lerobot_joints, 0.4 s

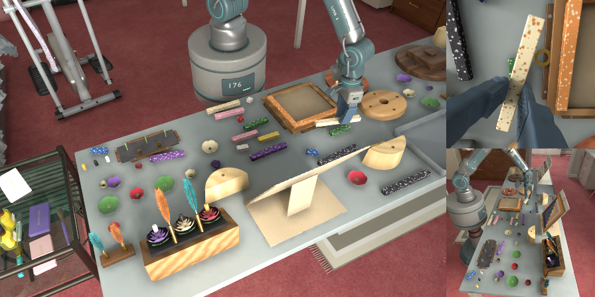R joints -27 41 100 -1 37 -53, 548 250 64, 2 1 -100, -99 15 -1, 18. Torso joints 161. Base. Camera 1297 -355 860, -67 15 -73, 27 96 -5
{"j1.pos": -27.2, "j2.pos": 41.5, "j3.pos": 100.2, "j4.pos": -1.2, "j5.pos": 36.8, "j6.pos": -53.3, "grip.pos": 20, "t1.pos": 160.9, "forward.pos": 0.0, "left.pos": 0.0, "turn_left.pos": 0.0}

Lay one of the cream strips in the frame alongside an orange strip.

{"j1.pos": -26.6, "j2.pos": 32.8, "j3.pos": 116.9, "j4.pos": -1.5, "j5.pos": 29.5, "j6.pos": -23.1, "grip.pos": 13, "t1.pos": 160.9, "forward.pos": 0.0, "left.pos": 0.0, "turn_left.pos": 0.0}
